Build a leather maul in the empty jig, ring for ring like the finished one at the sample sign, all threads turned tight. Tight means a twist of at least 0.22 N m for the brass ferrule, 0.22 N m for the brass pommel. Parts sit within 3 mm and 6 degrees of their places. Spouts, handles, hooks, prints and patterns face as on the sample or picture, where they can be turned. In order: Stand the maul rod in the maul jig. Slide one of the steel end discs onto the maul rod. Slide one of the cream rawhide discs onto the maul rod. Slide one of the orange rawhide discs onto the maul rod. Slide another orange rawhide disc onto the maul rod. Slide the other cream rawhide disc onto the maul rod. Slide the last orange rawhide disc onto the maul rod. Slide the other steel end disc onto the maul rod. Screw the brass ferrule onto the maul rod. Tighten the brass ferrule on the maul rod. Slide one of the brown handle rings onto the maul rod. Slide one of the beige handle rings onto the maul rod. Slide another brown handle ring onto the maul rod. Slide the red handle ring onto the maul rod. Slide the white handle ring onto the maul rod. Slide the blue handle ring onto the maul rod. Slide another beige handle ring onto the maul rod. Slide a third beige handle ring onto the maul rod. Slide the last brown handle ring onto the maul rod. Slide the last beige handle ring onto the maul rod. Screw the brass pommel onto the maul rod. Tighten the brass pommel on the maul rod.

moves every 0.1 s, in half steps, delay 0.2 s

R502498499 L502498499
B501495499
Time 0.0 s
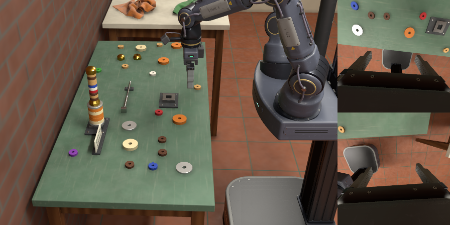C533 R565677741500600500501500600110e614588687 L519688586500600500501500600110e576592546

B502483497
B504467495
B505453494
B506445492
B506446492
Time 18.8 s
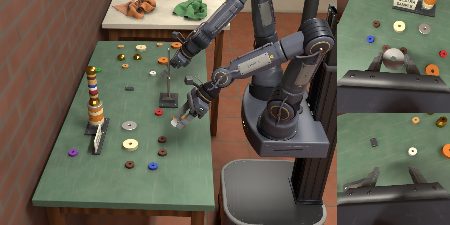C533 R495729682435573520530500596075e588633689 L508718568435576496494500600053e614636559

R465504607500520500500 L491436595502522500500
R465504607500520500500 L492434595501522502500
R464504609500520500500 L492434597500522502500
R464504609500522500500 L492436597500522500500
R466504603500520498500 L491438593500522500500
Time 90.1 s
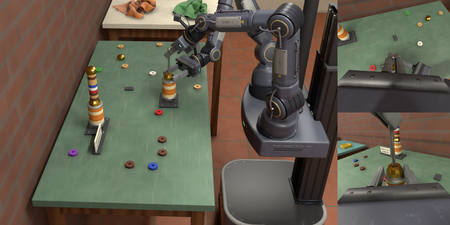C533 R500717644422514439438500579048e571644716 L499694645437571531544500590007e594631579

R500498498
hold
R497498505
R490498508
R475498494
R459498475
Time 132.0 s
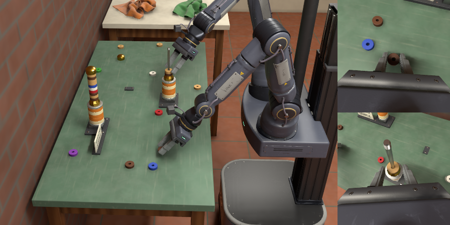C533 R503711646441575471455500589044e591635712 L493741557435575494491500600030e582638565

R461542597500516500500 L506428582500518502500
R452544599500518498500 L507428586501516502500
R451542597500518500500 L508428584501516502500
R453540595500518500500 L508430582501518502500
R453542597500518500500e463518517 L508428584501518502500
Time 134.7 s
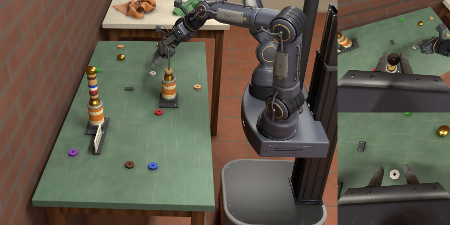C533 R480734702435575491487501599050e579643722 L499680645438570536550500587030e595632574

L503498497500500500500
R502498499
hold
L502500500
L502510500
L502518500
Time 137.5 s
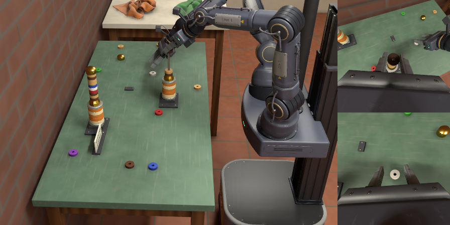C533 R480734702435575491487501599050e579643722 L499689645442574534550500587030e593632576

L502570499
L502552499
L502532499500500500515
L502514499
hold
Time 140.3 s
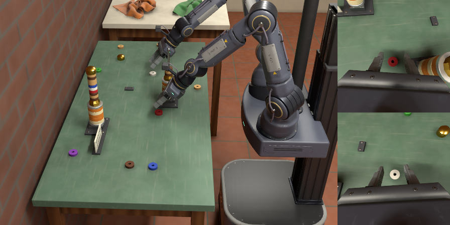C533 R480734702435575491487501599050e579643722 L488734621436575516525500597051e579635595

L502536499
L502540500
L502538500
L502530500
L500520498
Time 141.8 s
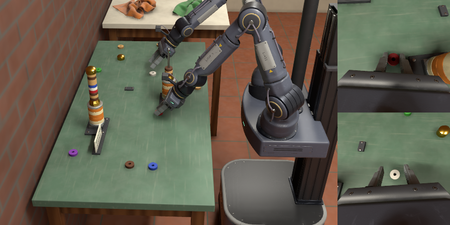C533 R480734702435575491487501599050e579643722 L489745621436575516524500597029e573639605

hold
hold
hold
L502480500
L501456502
L504424509500504502500
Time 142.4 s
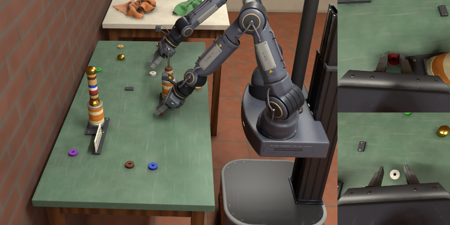C533 R480734702435575491487501599050e579643722 L489745621437576516524500597029e573639604

L507406514501508502500
L510398517501510502500
L508398517501512504500
L510398519501512504500
L510396519501510502500
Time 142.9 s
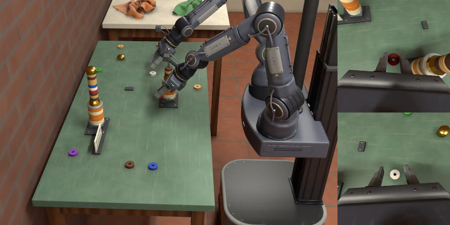C533 R480734702435575491487501599050e579643722 L490724624436575520530500596029e583633588

L511394521501510502500
L511394521501512504500
L511396521501512504500
L511398523501512502500
L516400533503512503500
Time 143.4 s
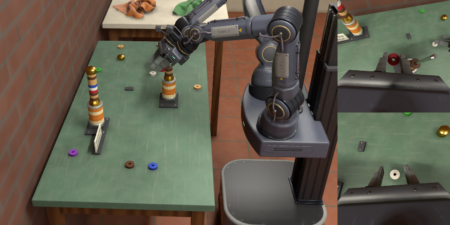C533 R480734702435575491487501599050e579643722 L492697629436572527539500592029e593633574

L522410543503512505500
L527444556501512504500
L530482561501510502500
L522512545
L513522522
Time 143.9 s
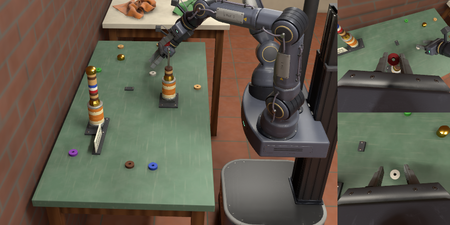C533 R480734702435575491487501599050e579643722 L497676641438570535549500587029e596633572

L505516505
L502506500500502500500
hold
hold
L502508499500500502500
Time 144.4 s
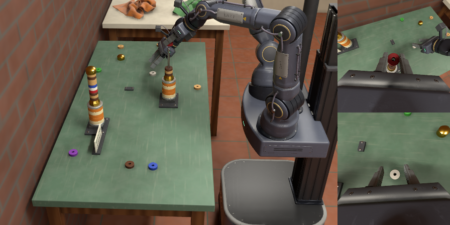C533 R480734702435575491487501599050e579643722 L499680645438570536551500586029e596632574

L502516499
L502516499
L500510498
L500508500
L502506500
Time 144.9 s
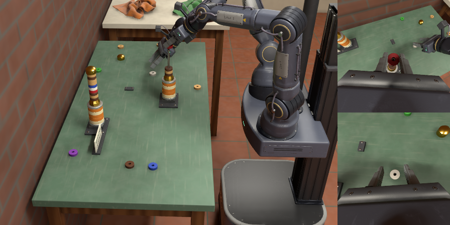C533 R480734702435575491487501599050e579643722 L499682645438569536551501586029e595632574

L502504499
hold
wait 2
L504500499
L507502498
L507504498
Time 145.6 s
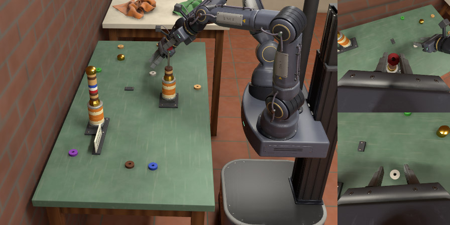C533 R480734702435575491487501599050e579643722 L499684645438570536551501586029e595632574

L505506497
L502506499
L502506499
hold
hold
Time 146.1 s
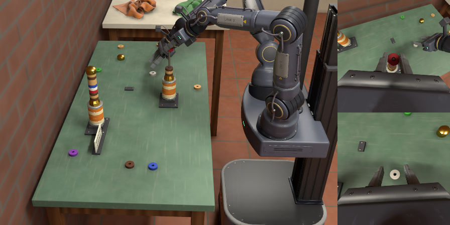C533 R480734702435575491487501599050e579643722 L500685645438569536551500586029e596632574

hold
L500508500496500493500
R502502499 L498520501493500486500
R502514500 L497546503495500488500
R502530499 L500564502497500495500
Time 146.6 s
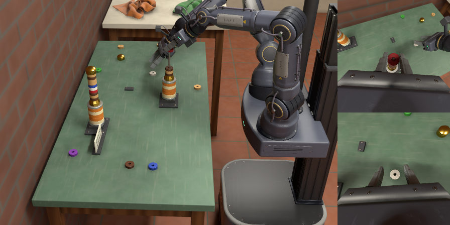C533 R480734702435575491487501599050e579643722 L500686645439571535551501586029e595632574

R502538499502500500500 L500570498
R502538499 L502560499
R500534498 L502544499
R500526500 L502528499
R502512500 L502512499
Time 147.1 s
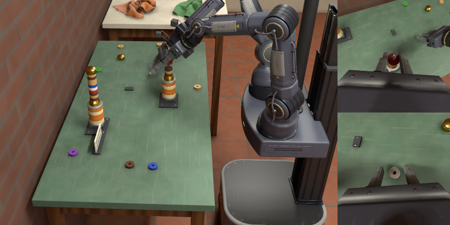C533 R480742702435575492487500599050e574643718 L499702645443575533551500586029e590633579

hold
hold
R500500500500500500460 L502502500498500500516
R500500500500500500460
R502498499500500500460
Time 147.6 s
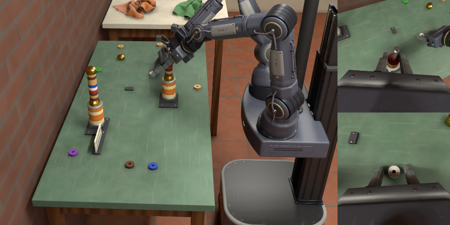C533 R480745702435575492487500599050e571644715 L499705645443575533551500586029e589633579

hold
R502498499500500500460
R502498500500500500469
hold
hold
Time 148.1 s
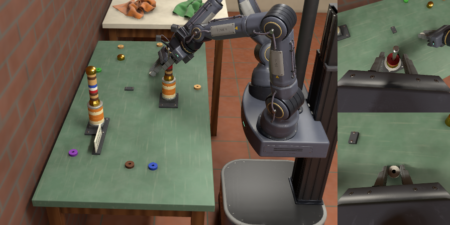C533 R480745702435575492487500599030e571644715 L499706645443575533551501586045e589633580

hold
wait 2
R501478496 L520496486
R505454489 L536494470500498500506
R511430472500496502500 L538500439502490500500
R516416453500490502500 L524510413500482500500
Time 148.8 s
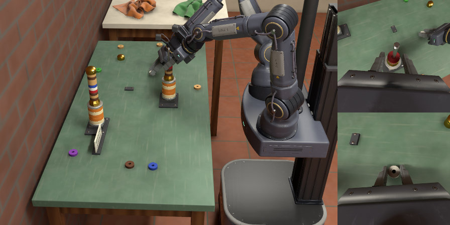C533 R480743702435575492487500599030e573644716 L501705644443575533551501586045e590632579

R519410441500488502500 L503522398500478500500
R520408437500488502500 L486528393500474500500
R521410435499488504500 L476530391500472500500
R520412437499488504500 L475530395500472500500
R522408436499488504500 L476532391500470500500
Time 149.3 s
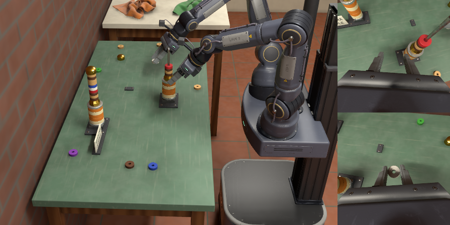C533 R484721688434574486479500598030e586639720 L503710620438575523534500594051e600633569

R522410436500488502500 L477530393500470500500
R522410436498488501500 L476528391500472500500
R521410435497488503500 L476530391498472500500
R521412435499488504500 L477530393498472500500
R523414434499488504500 L477530393500470500500
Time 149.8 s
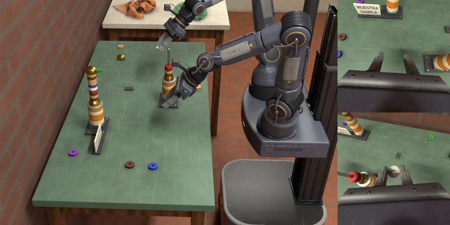C533 R490697672434572478468500595030e595636720 L497718592434575506509500600051e599633567

R526418428499488504500 L476530391500470502500
R527428424499488504500 L477530393500472500500
R526456422500488502500 L479528394500472500500
R525486426500490502500 L479528394500472500500
R520510447 L477528393500472502500
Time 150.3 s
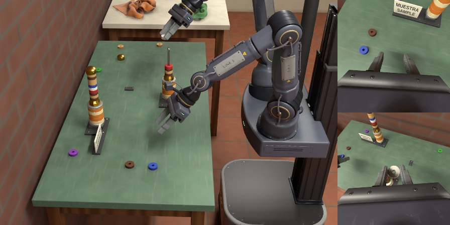C533 R496677653435570470458500591030e597635717 L490727563435576489483500599051e591634570

R511522474 L480526398500474502500
R504518493498498500500 L485522420498478500500
L489514446498484500500
L495506472
hold
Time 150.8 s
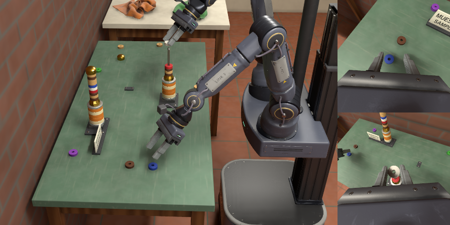C533 R499679643436569467455500589030e595635715 L485734539440576475461500592051e579638569

hold
hold
L502498500
hold
hold
R503500503
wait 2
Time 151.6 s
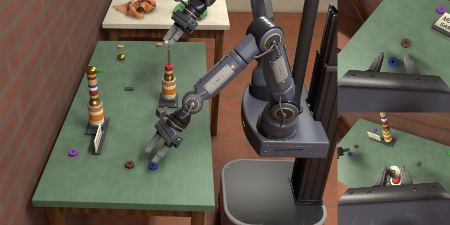C533 R499679643436569467455500589030e595635715 L485734536440575473460500591051e577639569

hold
R502506500
R502514500
R501514502
R501510502
R502508500501500502500
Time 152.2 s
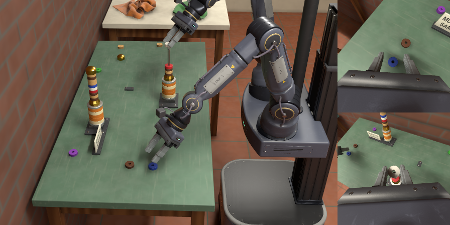C533 R499682644436569467455500589030e595635715 L485734536440575473460500591051e577639569

R502506500
R502504500500500500500
hold
hold
hold
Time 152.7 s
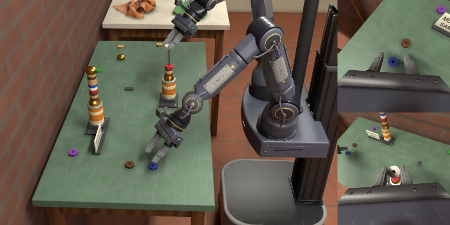C533 R499684644436569468455500589030e595635715 L485734536440575473460500591051e577639569

R505500503
R507502504
R505504503
R504506501
R504506501
R504506501
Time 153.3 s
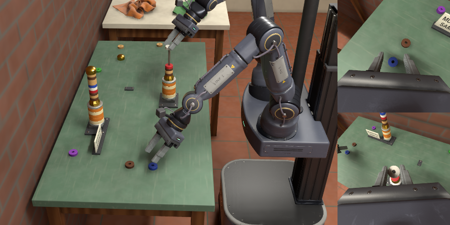C533 R500684644436569467455500589030e595635715 L485734536440575473460500591051e577639569

hold
hold
hold
R498514500504500491500 L502514500
R496532499508500485500 L502530500
R495558497505500489500 L501540502
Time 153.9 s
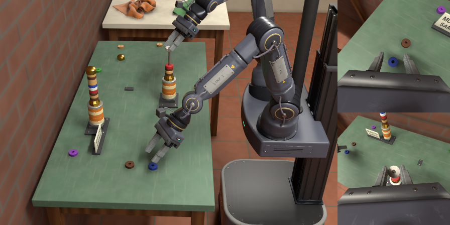C533 R500686644436569467455500589030e595635715 L485734536440575473460500591051e577639569

R500572500 L502538500
R504562501e480506499 L502532500
R504540501 L504524501
R502518500 L503512503
R504506501
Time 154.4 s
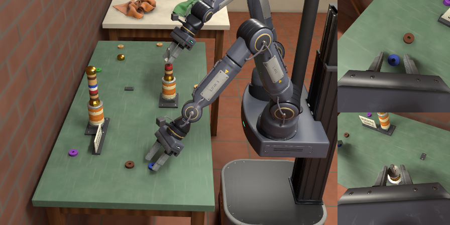C533 R499700644441575470455500589030e589636714 L485744536440575473460500591051e569642572

hold
R502500500500500498514 L502498500500500500460
L500498500500500500460
L500498500500500500460
L502498500
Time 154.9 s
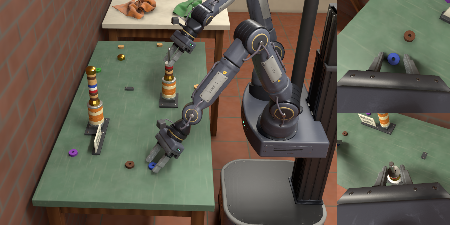C533 R499702644441575470455500589030e588636714 L485746537440575473460500591051e567642573

L502498500500500500462
L502498500
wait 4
L501498502
hold
L501498502
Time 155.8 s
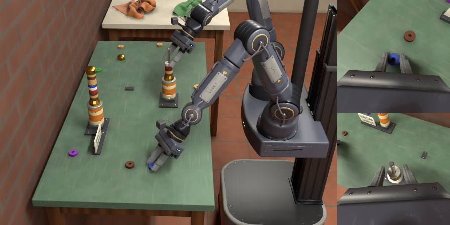C533 R499702644441575470455500589044e587636714 L485746536440575473460500591030e567642573

hold
hold
R521496514 L502478507
R536494530500502502506 L504456516500502500500
R528498561500508502500 L508438543501510502500
R501510587500514500500 L509434570501518502500
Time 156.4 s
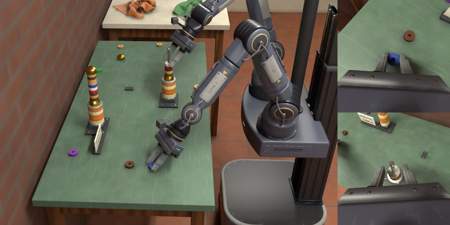C533 R500702644442576470455500589044e589636714 L485744537440576473460500591030e568642573

R473520600500518500500 L509434585500522502500
R454522602500520500500 L512438590500524502500
R446524600500520500500 L512438592500524502500
R443524601500520500500 L513436594501524502500
R446524598502520500500 L514438592501524502500
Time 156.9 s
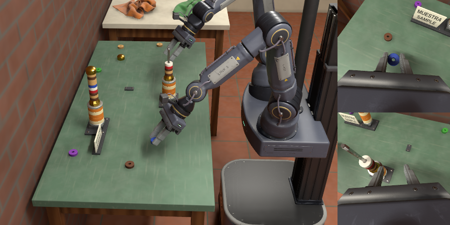C533 R498705665438575477466500594050e597636719 L487728554436575483474500596029e585635572

R446522598502522500500 L514438592501524502500
R448524598500522500500 L514438592500524502500
R448524598500520500500 L514436592500524502500
R446524598500520500500 L514436592501524502500
R445524602500522500500 L513436594501524502500
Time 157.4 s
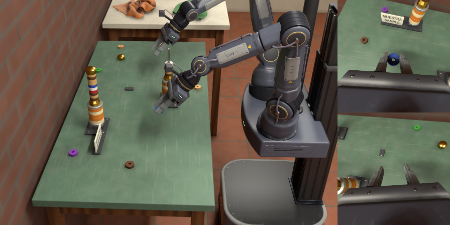C533 R483712692435575490484500599050e590638721 L490712579432573498495499600029e599634567

R446524600502520500500 L514438592501524502500
R448524600501520502500 L514436592501524502500
R448524598500520502500 L514436590501524502500
R448524600500522500500 L516436593499524504500
R447522596500522500500 L516438593499524504500
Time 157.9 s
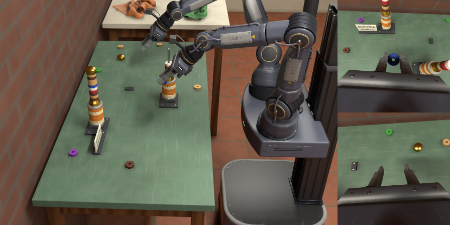C533 R469719718434575502502500600050e579644725 L493695603432572513517499599029e603634565

R446522598502522500500 L515438595501524502500
R448524598502520500500e449552524 L515446595501524502500
R448524598500520502500 L516454599501526502500
R448524598500520502500 L517472595501522502500
R447522596501520502500 L514494582501518502500
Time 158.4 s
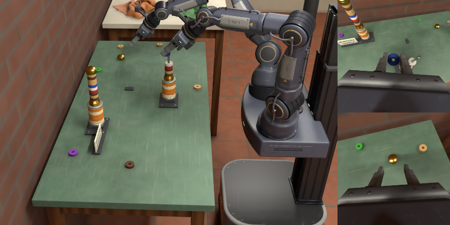C533 R454726744436576514521499598050e565655730 L497680627434570527538499593029e601633568

R447522594502520500500 L510512552500512502500
R450520591502520500500 L506522524
R461514573500516500500 L504516507
R473508549500510502500
R488502524501506502500
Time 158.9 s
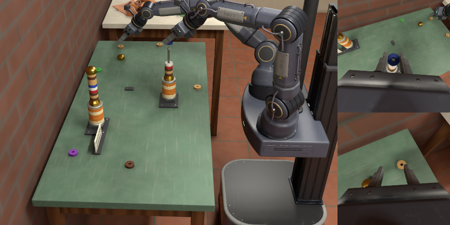C533 R440733770440576526539500592050e550676734 L499679645438570536550500586029e596632574

hold
hold
hold
hold
hold
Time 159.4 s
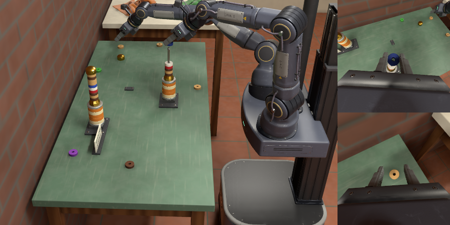C533 R436734777441575529544500590050e545685733 L499680646438569536550500586029e596632574

R500496498 L503500497
R501494496
hold
L501498496
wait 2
L502508499
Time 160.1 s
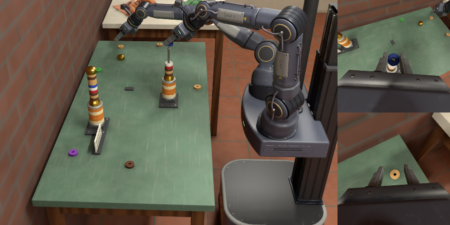C533 R436734776441575529544500590050e545685733 L499680645438569536550500587029e596632574

L502516500
L500518498
L500512498
L505510497
L507510496
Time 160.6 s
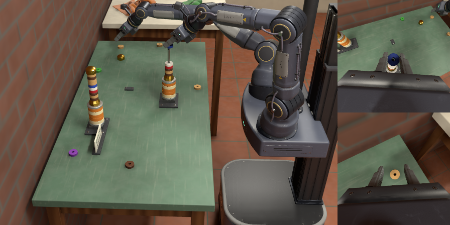C533 R436734776441575529544500590050e545685733 L499682645438569536550500587029e596632574

L505508495
L503506497
L502506499
L502506499
L502504499
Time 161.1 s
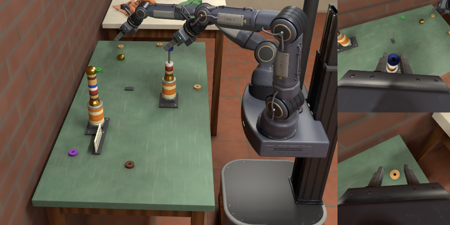C533 R436734776441575529544500590050e545685733 L500685645438569536550500586029e596632574

hold
hold
hold
R502514499 L500510500496500491500
R502530499 L498524501492500483500
